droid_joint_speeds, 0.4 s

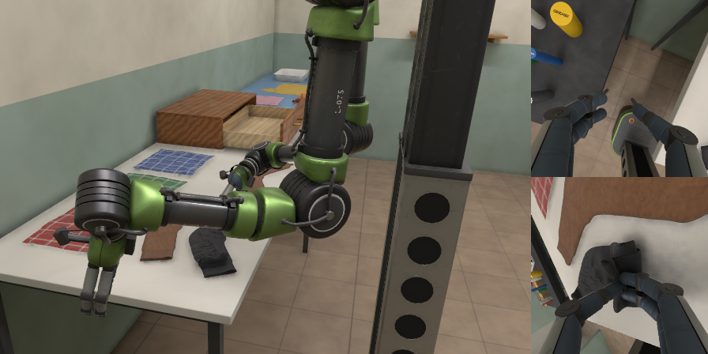R joints 34 -9 82 74 -97 70, 395 -205 41, 23 56 -80, -30 -74 -60, 0, tips 0 -5 139, 12 9 143, -12 8 142. L joints 36 -3 108 43 -106 77, 434 373 150, 20 6 -98, 26 -97 0, 34, tips 0 26 145, 12 -25 147, -12 -25 147. Torso joints 751. Base. Camera 21 938 642, 20 -91 -37, -97 -23 3

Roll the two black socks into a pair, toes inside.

[-0.35, -0.11, 0.38, -0.50, 0.34, 0.39, 1.00, 0.000, -0.020, 0.020, 0.000, 0.016, 0.012, 0.000, 0.015, 0.014, 0.00, 0.00, 0.00, 0.00, 0.00, 0.00, 0.73, 0.000, 0.000, 0.000, 0.000, 0.000, 0.000, 0.000, 0.000, 0.000, 0.000, 0.000, 0.000, 0.000]
